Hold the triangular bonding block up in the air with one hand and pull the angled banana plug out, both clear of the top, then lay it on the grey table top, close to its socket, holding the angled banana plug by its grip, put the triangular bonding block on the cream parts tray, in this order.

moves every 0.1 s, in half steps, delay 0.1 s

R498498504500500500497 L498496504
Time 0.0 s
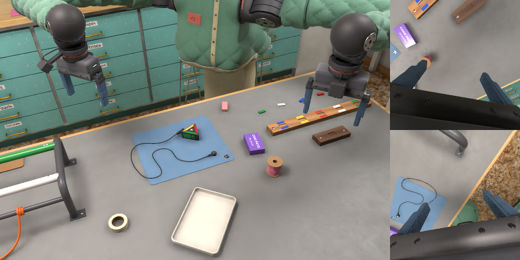C540 R419634451500600500411500546110e353595558 L577635423500600500589500454110e673607501

R503498506499500497500 L489500508502494501500
R511498513497500494490 L474504515504486502496
R519498519493502487500 L456510522504476502500
R526500523489502483493 L442514528506468501493
R529500527488502480500 L436516531508464502500
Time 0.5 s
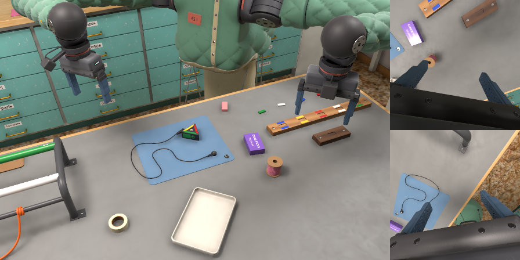C540 R422635453506600497412507547093e351596560 L571637426499600502594502465103e671606500

R534500530487502477493 L432518534509462505497e470474471
R536502531487502477500 L435518533509462505500e471472473
R538500532489502478494 L435516533509462505500e469472472
R536500531489502478500 L433516532509462505500
R536498531487502477493 L434518530509462505495
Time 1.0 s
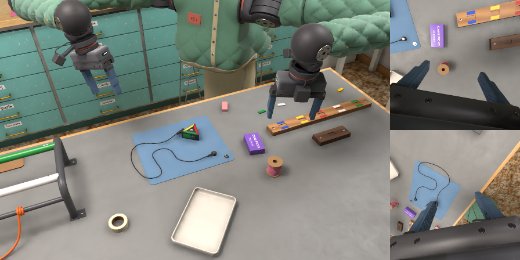C540 R432635460524596485416528546080e345604567 L554642434494599509600506500100e666600494

R533502531487502477500e481534524 L434516530509462505500
R533500531487502477493 L433516532507462504497
R535498532487504477500 L433516532507464504500
R536498531487502477493 L433518532509462505500e463476471
R534498530487502477500 L434518530509462505500
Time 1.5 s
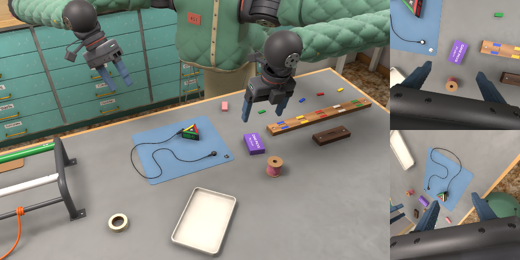C540 R441636467542587473425549544059e339612576 L537648442487598514594507534092e659596488

R534500530489502478493 L434516530509462505495
R533498531487502477500 L434518530509464505500
R533498531487502477493 L434516530509464505497e457476470
R533498531487502477500 L431516531507462504500
R533496531487502477493 L432516529507462504497
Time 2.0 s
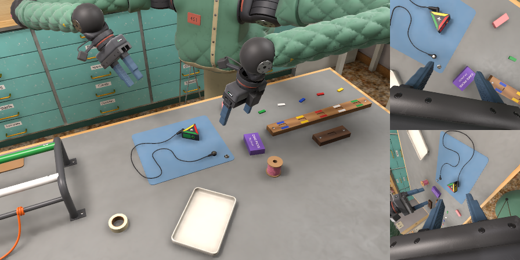C540 R450636474555575464436566539045e334621583 L521653448480597516579506562084e651591483

R535498532487502477500e490538522 L434518530509462505500e454494466
R536496531487502477494e491536520 L434518530509462505500e456508463
R532496529489502478500 L435520529507464504500e454504464
R529496527490502481500 L432524529507464504497
R522498523491502484500 L438530526507470504500
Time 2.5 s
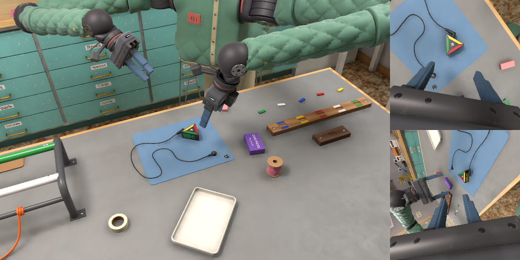C540 R460636481568557455452582531032e332630590 L502659457471595514550502587078e641589476

R513498518492500489500 L457534520505482503500
R509498512497500494500 L478526511502492501500
R506496506499500497497 L490512506
R503496504500500500497 L498500504
R501498503500500500497
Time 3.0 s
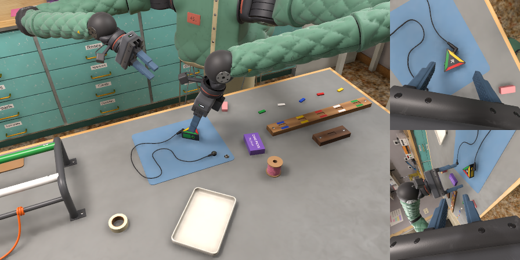C540 R462636484572550452458587528031e331634592 L494666460469594514539500592078e634588471

hold
hold
R498496504
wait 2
L500494504
hold
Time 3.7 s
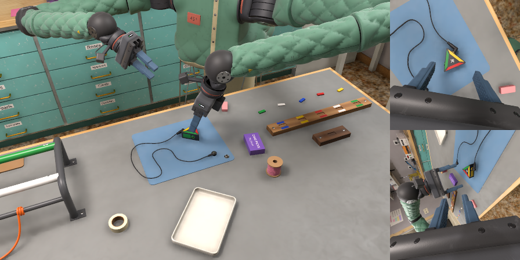C540 R462636484572550452458586528029e331634592 L494665460469594514539500592078e634588471

hold
hold
L491516504500498500500
L484534505500496500500
R499498502 L478546507500496500500e465506477
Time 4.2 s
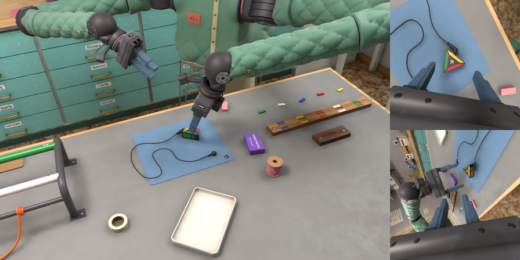C540 R462636484572550452458586528029e331634592 L493668461469594513539500592078e633588471

L480544507e467504478
L485536508
L490524506
L494512506
hold
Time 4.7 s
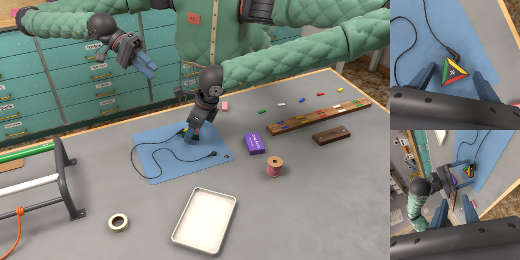C540 R462636484572550452458586528029e331634592 L489677462468594513537500593078e628590467

hold
L499496502499500502460
L499496502500500500460
L501498503500500500460
L499498502500500500460
L499498502500500500460
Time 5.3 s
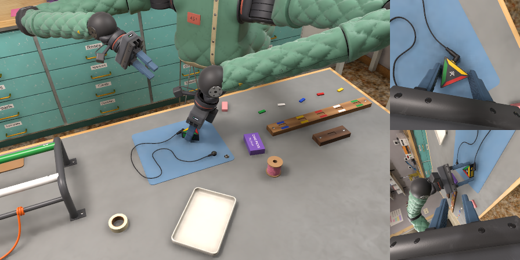C540 R462636484572550452458586528029e331634592 L489678462468594513537500593057e627590467

L501498503500500500490
L501498503498500499490
L501498503498500499490
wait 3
L499498502500500500500
hold
hold
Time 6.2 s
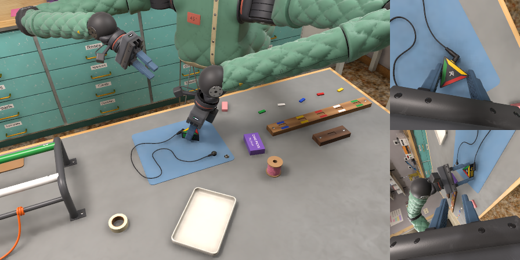C540 R462636484572550452458586528029e331634592 L489678462468594513537500593050e628590467

R505500498 L499474506503496504500
R510504494 L496450512506494510500
R518508492 L495432518509490516500e530502516
R522512489 L496432525515488522500e535510519
R525514486498498499500 L494442528518486526500
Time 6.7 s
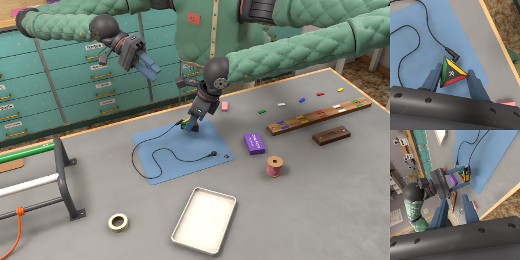C540 R464637482572550452458586528029e332634590 L489670463462591515533498594050e632590469

R527516483 L492452528517484527500
R528518481 L490460527517484527500
R526516485e519506465 L492460528517484527500
R520512488 L493460526518484526500
R516508491499498502500 L495460527516486525500
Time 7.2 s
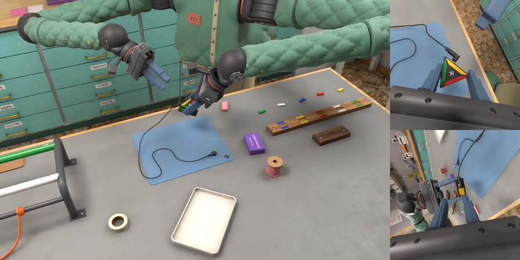C540 R472643477573550452458587527029e335637582 L487657470438575522520488597050e644597475

R513506493 L493468521512490520500
R509504496500500500500 L494478515509492514500
R503500499 L498488508505496507500
hold
L498496504
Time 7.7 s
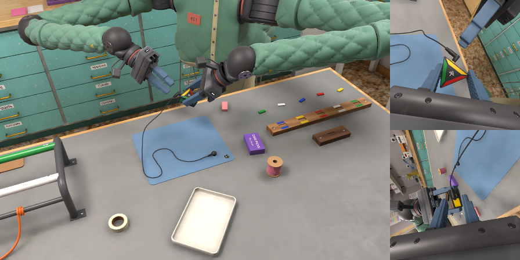C540 R474644475573550453458587527029e337637578 L486652474427564523515482597050e650602479

L498496504
hold
hold
R500496504 L498498504
R499494506
hold
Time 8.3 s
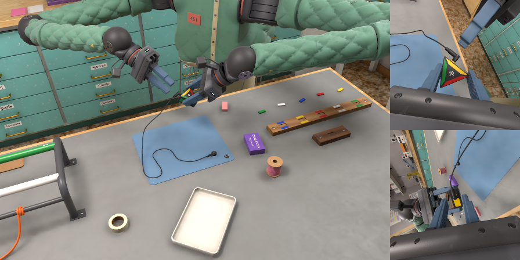C540 R474644475573550453458587527029e337637578 L486651474427564523515482597050e650602479

hold
hold
R512506495497498501497
R522514485494496503500
R527518483
R523514487
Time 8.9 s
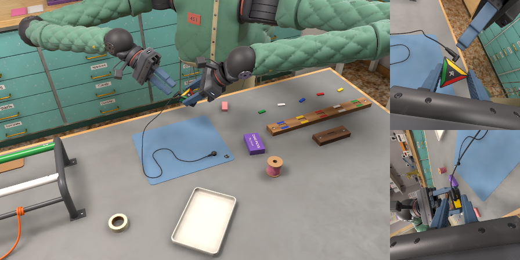C540 R477645474573550453457587525026e339638576 L486652474427564523515482597050e650602479

R517510493
R512506495 L497496505
hold
R502498501
hold
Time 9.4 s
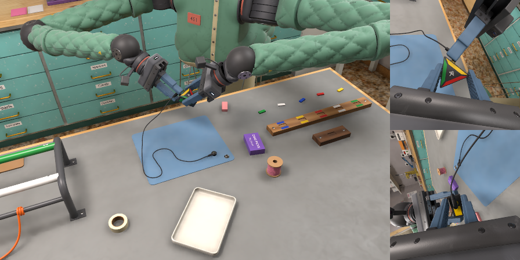C540 R481648471573550453456587524026e341640571 L486652474427564523515482597050e650602479

R501498503500500500474
hold
hold
R498496504
hold
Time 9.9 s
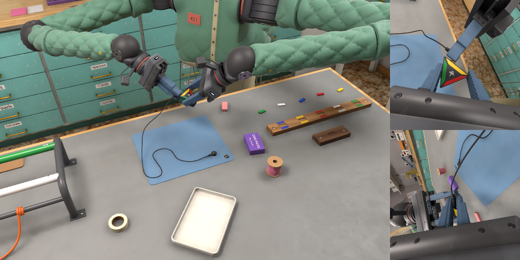C540 R481649471573550453456587524008e341640571 L486652474427564523515482597050e650602479

L501496503
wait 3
R492492507
R484486512
R478482515
R474480518e485492524 L502498501500498500500
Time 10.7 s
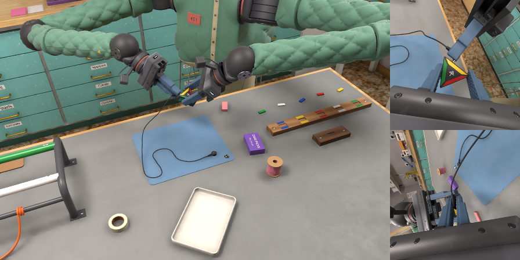C540 R480648472572550453456586524007e341640572 L485651475427564524515482597050e650602479

R474480518 L502498501
R477482517
R487490511
hold
hold
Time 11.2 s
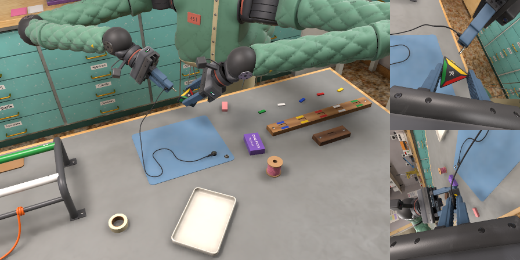C540 R475644475573550453456587524007e337637578 L486652474427564523515482597050e651602479

R498516508505500507500
R494536515511500517500
R491556520516502525500
R490566522521502529500e510474478
R489572524521502532500e511472474
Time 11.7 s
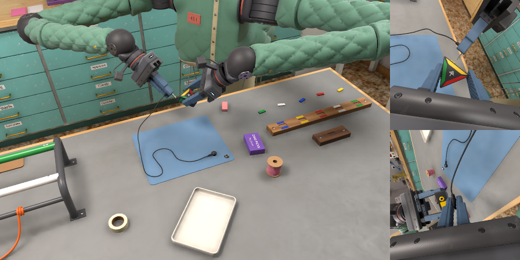C540 R473653478565563457446578532007e338635577 L486652474427564523515482597050e650602479

R487572525521502532500e515478472
R489572521518502526500e513492475
R491570516515502519500
R495556509508502511500
R497530505
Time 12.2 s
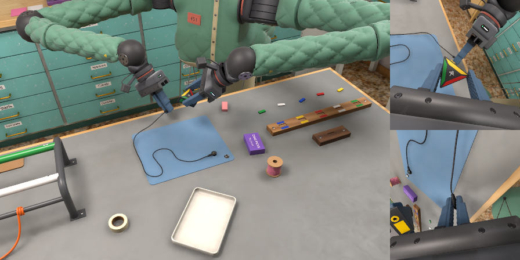C540 R471671482550581468432559544007e341631571 L486652474427564523515482597050e650602479

R498512504
hold
R501498503
hold
hold
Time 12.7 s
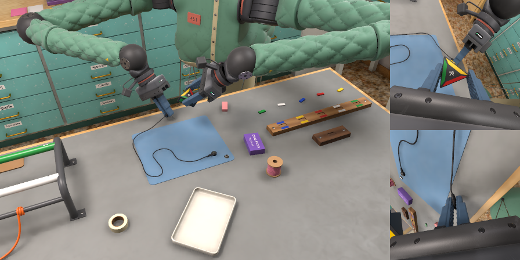C540 R471676482548582468431557544007e341632571 L486652474427564523515482597050e650602479

hold
R498496504500500500510
R496496503500500500514
R495496504
R495496504500500500522
R494496506
R492496507500500500506
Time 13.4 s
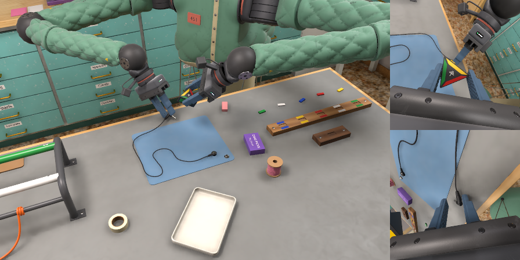C540 R471675483548582469431557544029e341632571 L486652474427564523515482597050e650602479

R485488510
R481478515
R478458515
R480442516e488470518
R480430516 Le489492494
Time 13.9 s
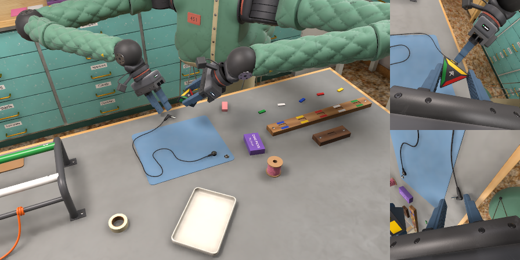C540 R467671485548582469431557544035e338630575 L486652474427564523515482597050e650602479

R480426516
R482438513
R486460509
R494478503
hold
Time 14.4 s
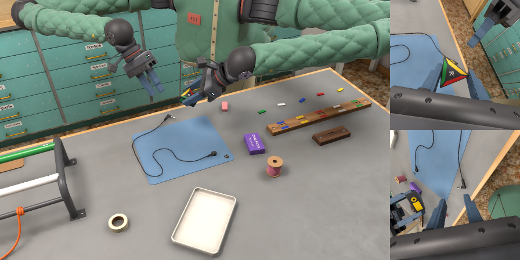C540 R462656488548582469431557544035e336622580 L486652474426564523515482597050e650601479

hold
hold
hold
hold
hold
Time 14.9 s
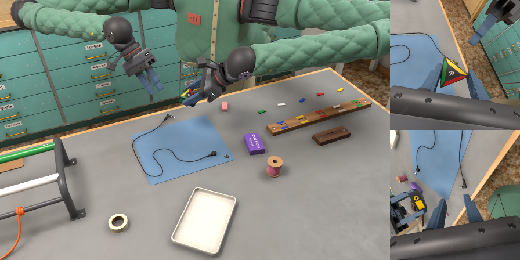C540 R462655488548582469431557545035e336621580 L486652474427564523515482597050e650601479

hold
hold
hold
hold
hold
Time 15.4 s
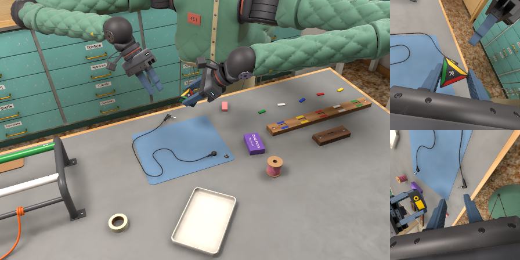C540 R462655488548582469431557545035e336621580 L486652474427564523515482597050e650601479

hold
hold
hold
hold
hold
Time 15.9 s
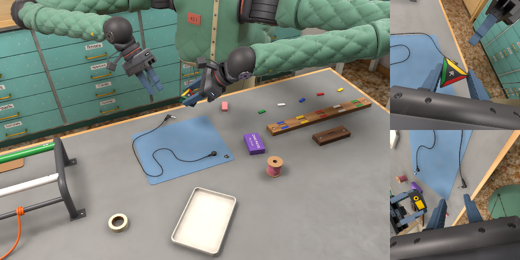C540 R462655488548582469431557545035e336621580 L486652474427564523515482597050e650601479

hold
hold
L503500477497500496500
L506506446496500491500
L510510419494500486500
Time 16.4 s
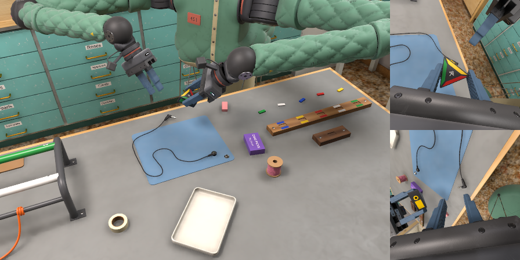C540 R462655488548582469431557545035e336621580 L486652472427565523514482597050e650601479

L512512402491500484500
L512512393489500483500e462486473
R500496504 L513512391490498481500e454478471
L513512391490498481500e453480470
L515512392490498481500e449486468
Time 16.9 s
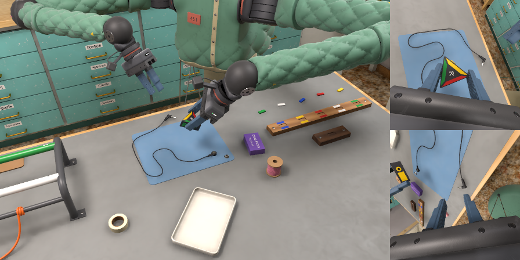C540 R462655488548582469431557545035e336621580 L489656447437575518512487598050e643598474

L515512392490500481500e447486467
L513512391492500482500e443484467
L513512391491498484500e438484467
L514510389489498483500
L514510394490498481500
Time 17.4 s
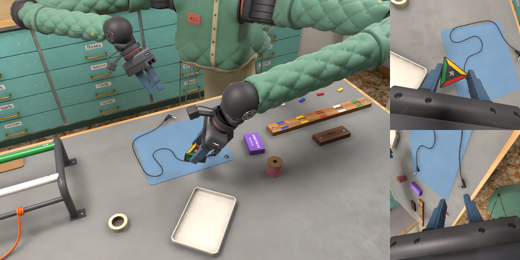C540 R462655488548582469431557545035e336621581 L492660417450586512510493599050e632594468

L514512394490500481500
L513522400491500484500e427500463
L512536414491498486500e432506466
L507548449493498492500e451516474
L504556480496500495500e469524481
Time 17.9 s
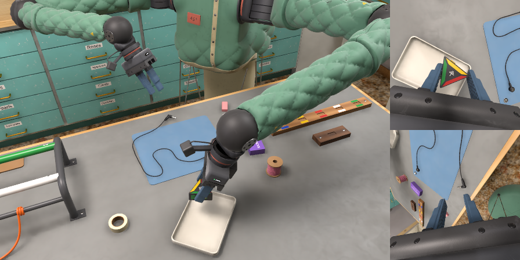C540 R462655488548582469431557545035e336621580 L495665393462592506510498600050e618593461

L501548498
L499526502
L498510504
hold
hold
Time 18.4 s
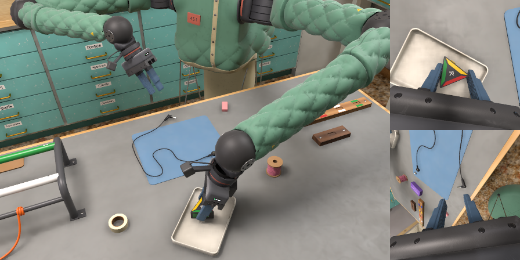C540 R462655488548582469431557545035e336621581 L495677387465593503509500600050e615596459

hold
hold
hold
L501494503
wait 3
L499496502500500500516
hold
hold
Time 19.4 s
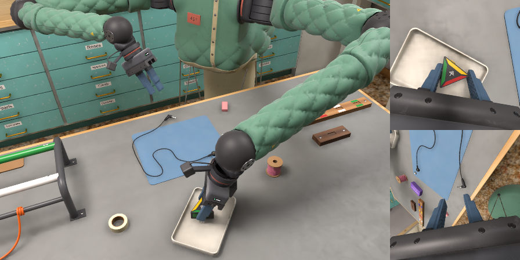C540 R462655488548582469431557545035e336621581 L495677387464593503509500600051e615596459

hold
L501484503
L501464503
L507442504
L519428503e502480505
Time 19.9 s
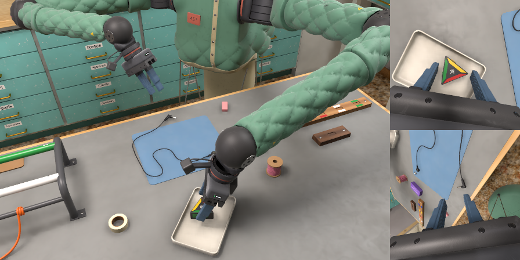C540 R462655488548582469431557545035e336621581 L495672387464593503509500600066e616595460

L529420502e508474511
L534414500
L531426501
L522444501
L513466500
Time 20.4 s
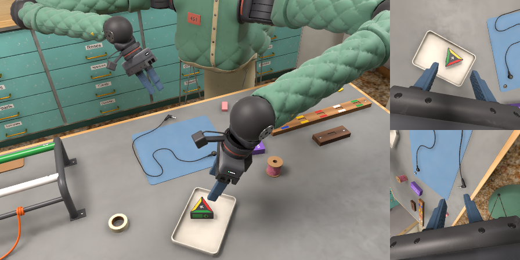C540 R462655488548582469431557545035e336621581 L503653387464593503509500600066e622589464

hold
hold
L498496504
hold
hold
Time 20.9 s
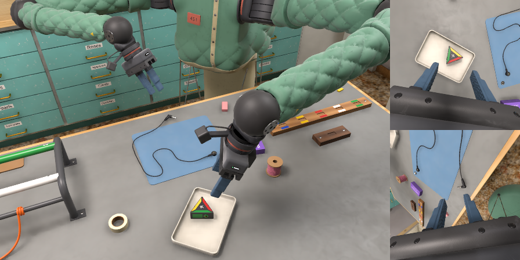C540 R462655488548582469431557545035e336621581 L504651387464593503509500600066e623589465

hold
L498496504
hold
hold
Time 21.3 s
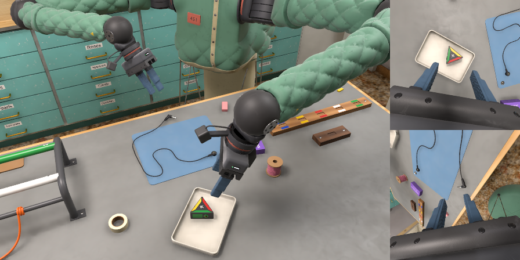C540 R462655488548582469431557545035e336621581 L504651387464593503509500600066e623589465

hold
hold
hold
hold
hold
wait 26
done
